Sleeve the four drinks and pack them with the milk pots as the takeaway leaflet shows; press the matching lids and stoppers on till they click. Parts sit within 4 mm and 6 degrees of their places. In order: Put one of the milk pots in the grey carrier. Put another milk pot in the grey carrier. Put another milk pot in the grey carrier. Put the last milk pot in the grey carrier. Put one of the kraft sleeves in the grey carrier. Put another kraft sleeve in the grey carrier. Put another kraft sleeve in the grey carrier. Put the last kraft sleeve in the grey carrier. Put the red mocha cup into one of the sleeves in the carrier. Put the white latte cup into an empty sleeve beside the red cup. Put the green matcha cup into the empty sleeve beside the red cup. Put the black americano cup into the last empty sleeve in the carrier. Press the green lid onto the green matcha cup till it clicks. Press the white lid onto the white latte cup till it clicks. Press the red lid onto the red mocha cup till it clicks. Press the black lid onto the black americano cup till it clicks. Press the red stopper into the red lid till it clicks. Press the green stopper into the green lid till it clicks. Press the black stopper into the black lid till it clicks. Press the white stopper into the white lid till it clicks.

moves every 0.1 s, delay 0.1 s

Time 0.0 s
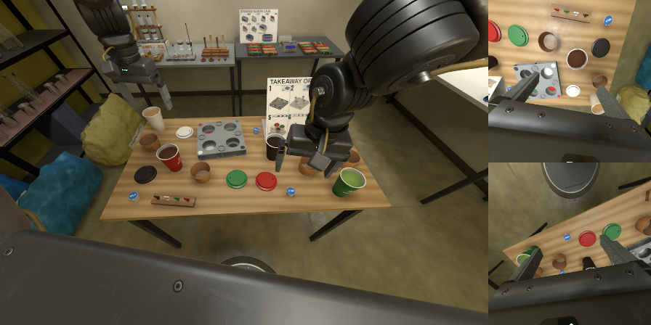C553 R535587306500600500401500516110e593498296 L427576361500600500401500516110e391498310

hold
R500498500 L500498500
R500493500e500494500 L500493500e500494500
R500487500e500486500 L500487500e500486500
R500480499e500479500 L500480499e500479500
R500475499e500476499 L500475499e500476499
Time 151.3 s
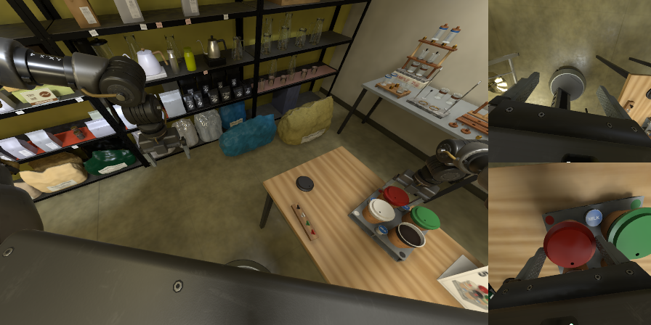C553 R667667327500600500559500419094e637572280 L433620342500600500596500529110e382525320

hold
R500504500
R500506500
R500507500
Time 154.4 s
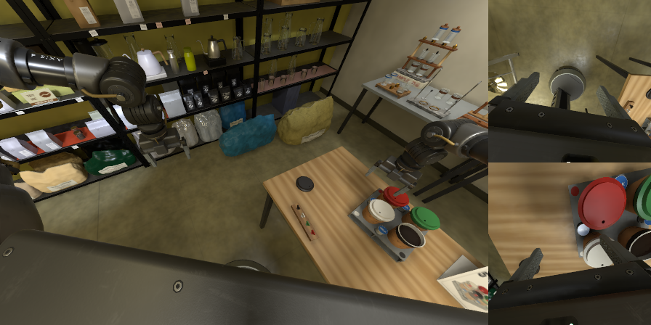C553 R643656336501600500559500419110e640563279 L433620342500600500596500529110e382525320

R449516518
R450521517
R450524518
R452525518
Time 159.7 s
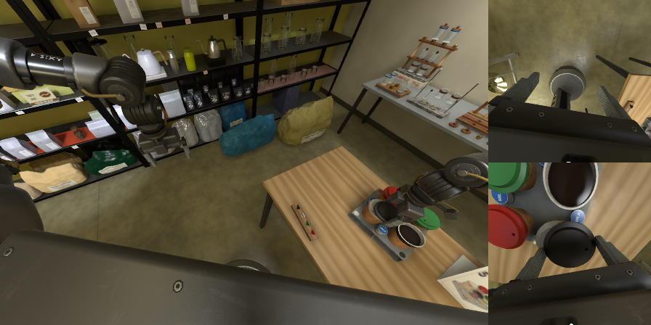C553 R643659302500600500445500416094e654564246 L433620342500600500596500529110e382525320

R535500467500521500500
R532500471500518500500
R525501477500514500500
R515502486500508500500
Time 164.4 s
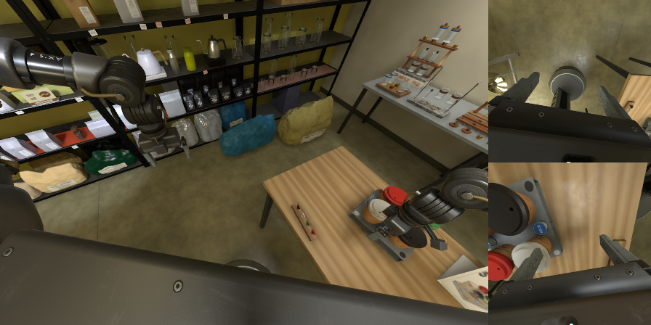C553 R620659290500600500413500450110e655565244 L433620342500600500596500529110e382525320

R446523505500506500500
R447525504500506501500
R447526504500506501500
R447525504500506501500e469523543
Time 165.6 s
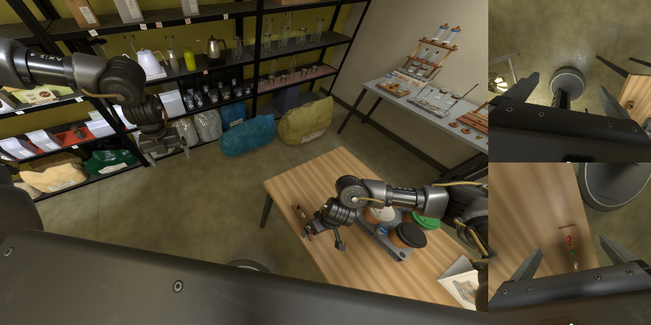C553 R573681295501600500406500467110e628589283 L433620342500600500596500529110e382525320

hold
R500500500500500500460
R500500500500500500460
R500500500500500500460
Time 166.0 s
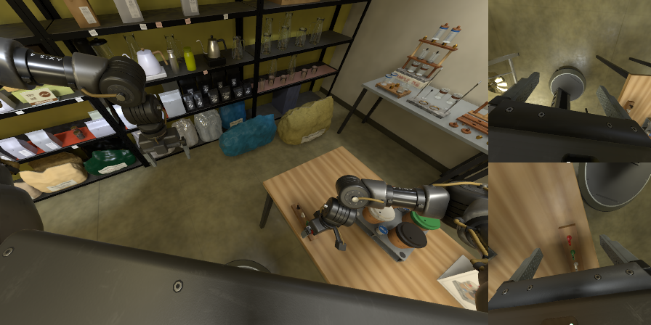C553 R573681295500600500406500467109e628589282 L433620342500600500596500529110e382525320

R500500500500500500460
R500500500500500500460
R500500500500500500460
R500500500500500500468
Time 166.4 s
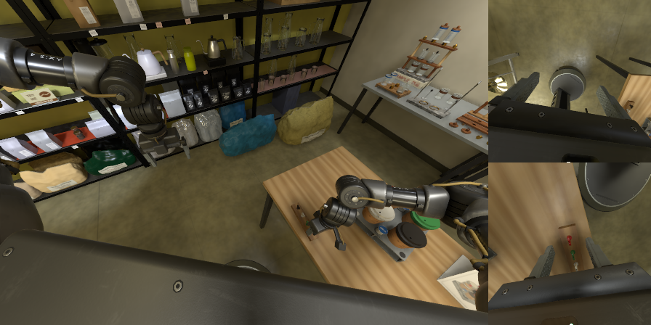C553 R573681295500600500406500467045e628589283 L433620342500600500596500529110e382525320

hold
hold
hold
R500506500
R501518500
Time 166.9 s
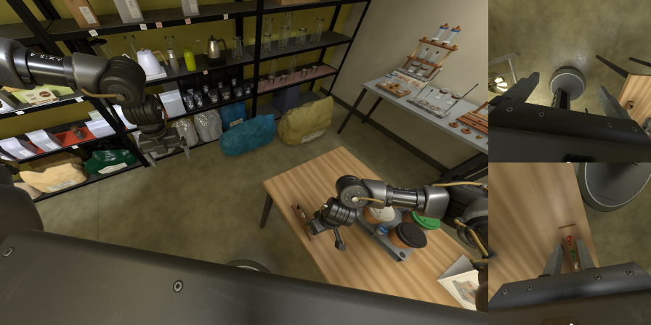C553 R573681295500600500406500467028e628590282 L433620342500600500596500529110e382525320

R501524500
R501521500
R500512500
hold
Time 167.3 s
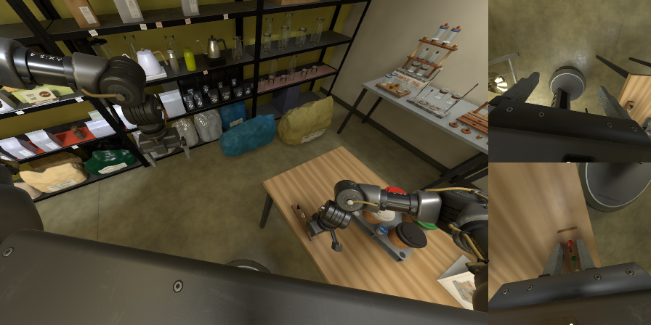C553 R573688295500600500406500467028e627594281 L433620342500600500596500529110e382525320

hold
hold
R500500500500501500472
hold
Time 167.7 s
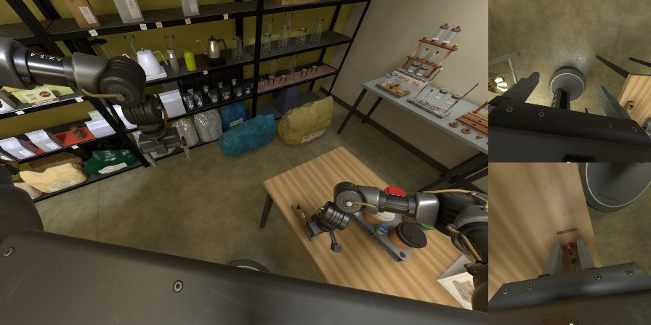C553 R573690295500600500406500467028e627594280 L433620342500600500596500529110e382525320

hold
hold
hold
hold
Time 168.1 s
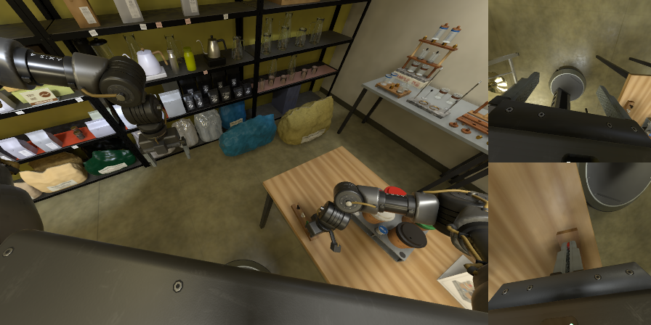C553 R573690295500600500405500468003e627594280 L433620342500600500596500529110e382525320

R500493500
R500480500
R504466502e508477507
R512455505500499500500e513460510
R525455508500498500500e522455500
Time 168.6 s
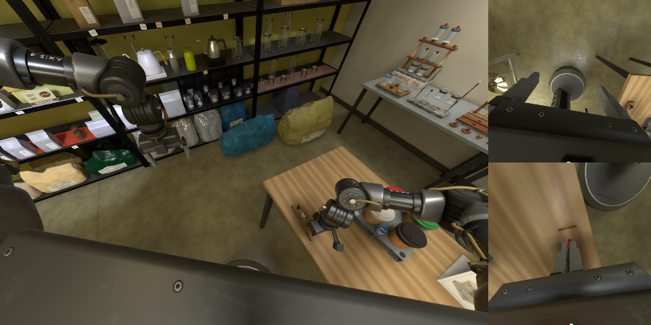C553 R574683295500600500405500468003e628590281 L433620342500600500596500529110e382525320

R540465513499496500500e529461485
R552475516499496500500e532468473
R556479518500496500500
R557478518500496500500
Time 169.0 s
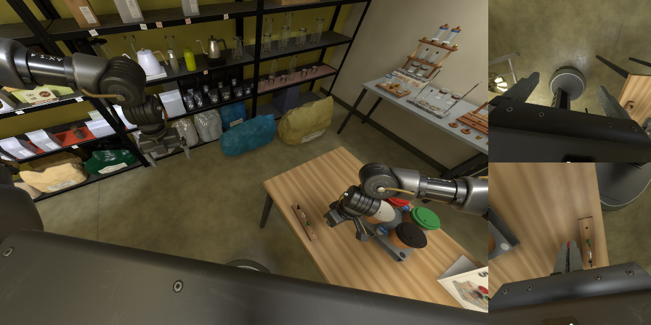C553 R588668299500600500407500464003e639575277 L433621342500600500596500529110e382525320

R555478518500495500500
R555478518500496500500
R554479518500496499500
R556482518500496499500
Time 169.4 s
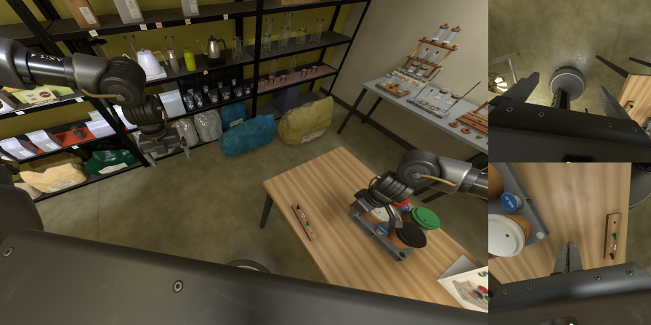C553 R610660307499600500409499458003e647566266 L433621342500600500596500529110e382525320

R557488519500495499500
R558494519500495500500e503491496
R558499519500495500500e500493501
R558500520501496499500e497495507
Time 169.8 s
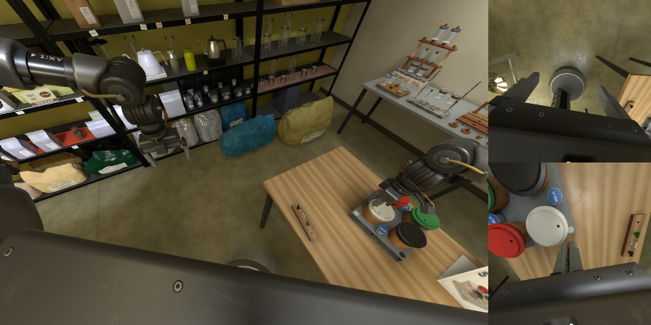C553 R632655314499600499412499452003e650561262 L433620342500600500596500529110e382525320

R558500520501496499500
R552500518500496499500
R541501513500496499500
R525500509
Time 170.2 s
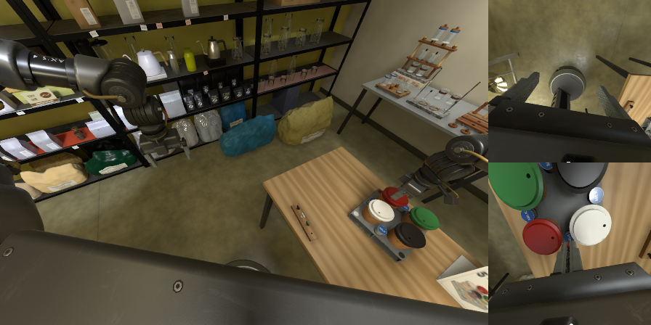C553 R655655321499600500415499448003e648561266 L433621342500600500596500529110e382526320

R510500504
hold
hold
hold
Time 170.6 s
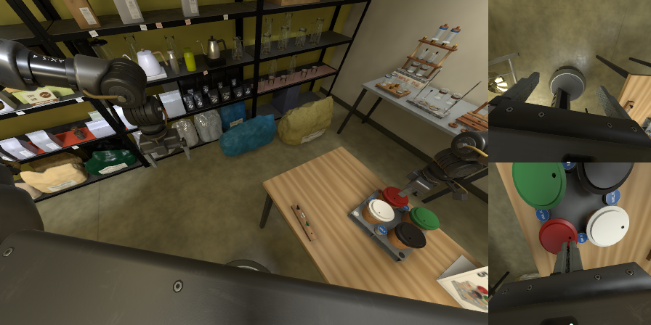C553 R661655323500600500416500446003e646561269 L433621342500600500596500529110e382526320

R500509500
R500517500
R500517500
R500511500
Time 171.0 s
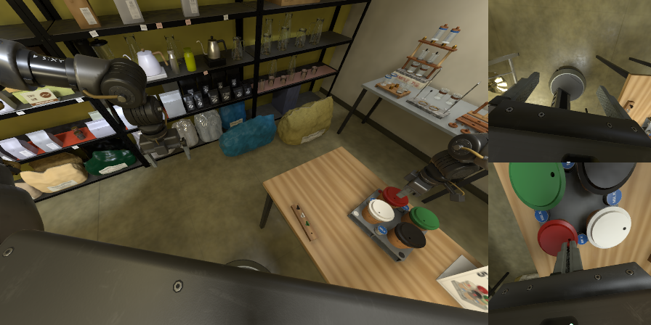C553 R661658323500600500416500446003e645563270 L433621342500600500596500529110e382526320

R500505500
hold
hold
hold
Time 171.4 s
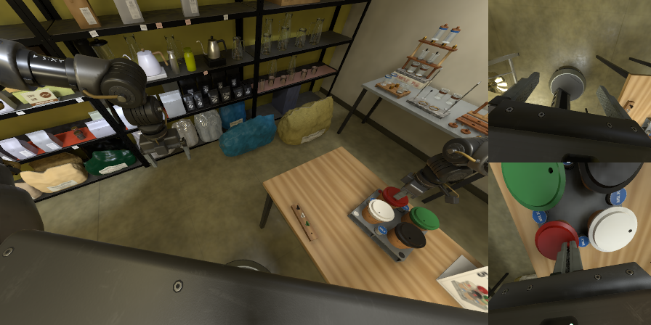C553 R661661323500600500416500446003e645565271 L433621342500600500596500529110e382526320

R500505500
R500509500
R500512499
R500509500
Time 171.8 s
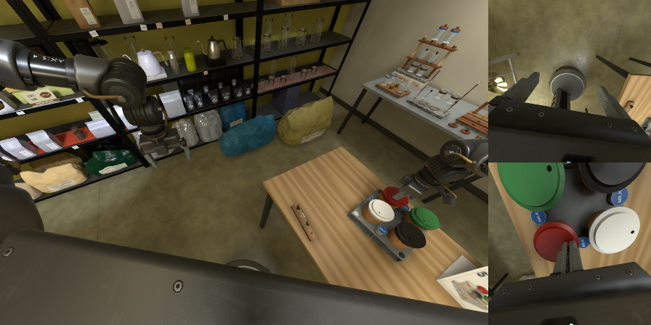C553 R661663323500600500416500446003e644566271 L433621342500600500596500529110e382526320

R500509500
R501508500
R501501500
R501494500
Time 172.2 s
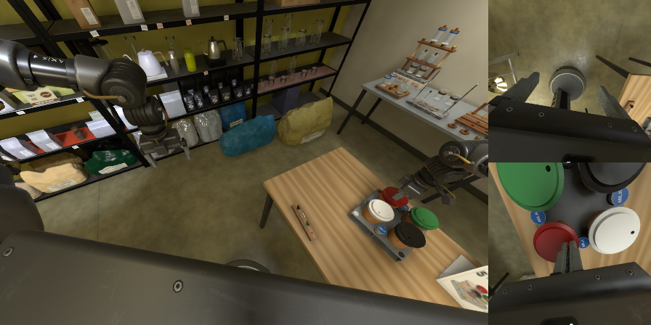C553 R662663323500600500416500446003e645567272 L433621342501600500596499529110e383526321

R501493500
R500493500
hold
hold
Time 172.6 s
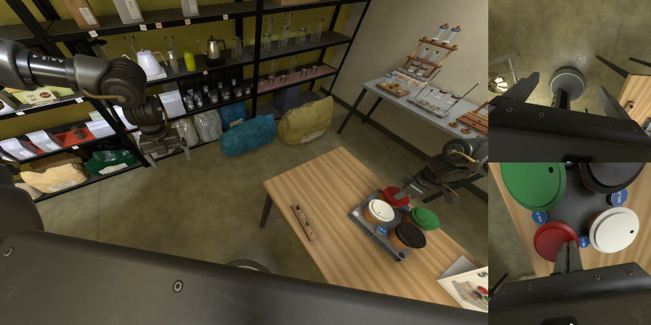C553 R661662323499600500416499446003e644565271 L433621342500600500596500529110e382525320

hold
hold
hold
hold
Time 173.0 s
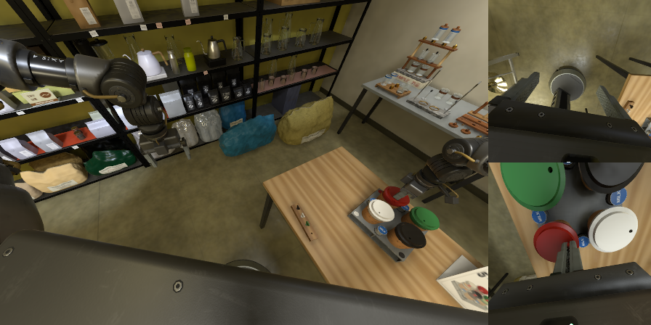C553 R661662323500600500416500446003e644565271 L433621342500600500596500529110e382525320

hold
R499501500
R499505500
R500505500
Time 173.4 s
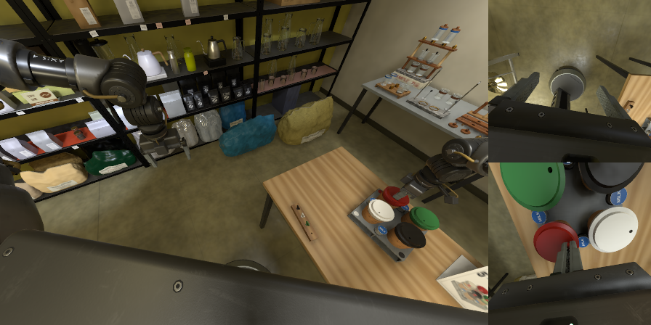C553 R661662323500600500416500446003e644566271 L433621342500600500596500529110e382526320

hold
R500499499
hold
R500499500
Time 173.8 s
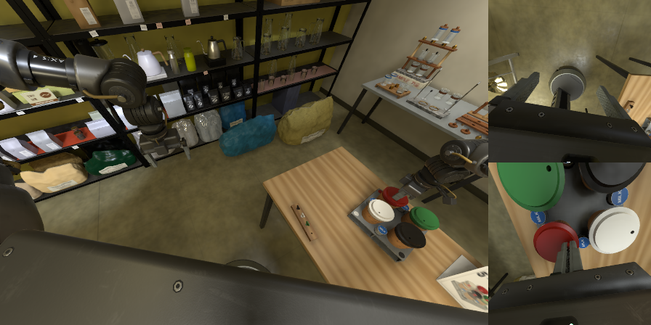C553 R661663323500600500416500446003e644566271 L433621342500600500596500529110e382526320

R500500500500500500525
hold
hold
hold
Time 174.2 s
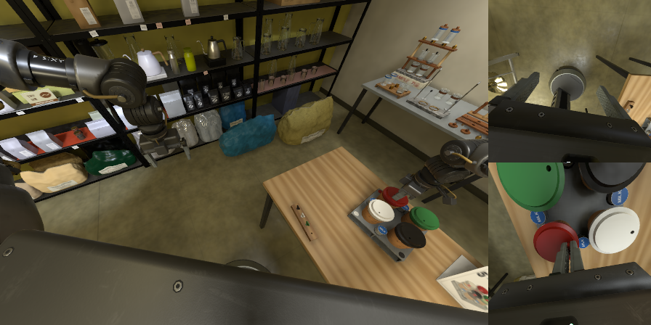C553 R661663323500600500416500446019e644566271 L433621342500600500596500529110e382526320

hold
hold
R500493500
R500482500
